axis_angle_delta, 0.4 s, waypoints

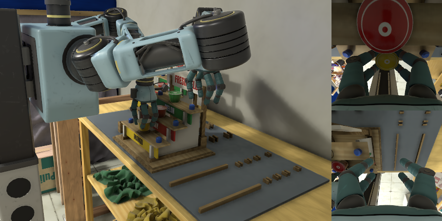R 404 -210 240, 0 0 -100, -1 -100 0, 54, tips 19 -36 131, 19 35 131, -19 35 131, -19 -35 131. L 303 -27 118, -1 0 -100, -1 -100 0, 25, tips 18 21 131, 19 -20 131, -19 -20 131, -19 22 131. Base. Camera -164 -862 477, 53 79 -31, 84 -55 3

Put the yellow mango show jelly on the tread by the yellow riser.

right position: 0.0 0.1 0.1; rotation: -0.25 -0.97 0.03 0.5; gripper: 5.6; thumb: 0.0 0.0 0.0; index: 0.0 0.1 0.0; middle: 0.0 0.1 0.0; ring: 0.0 -0.1 0.0
left position: 0.0 0.1 0.1; rotation: -0.84 -0.44 -0.32 0.1; gripper: 1.1; thumb: 0.0 -0.5 -0.1; index: 0.0 0.7 -0.2; middle: 0.0 0.7 -0.2; ring: 0.0 -0.8 -0.2
base: 0.0 -0.1 0.0
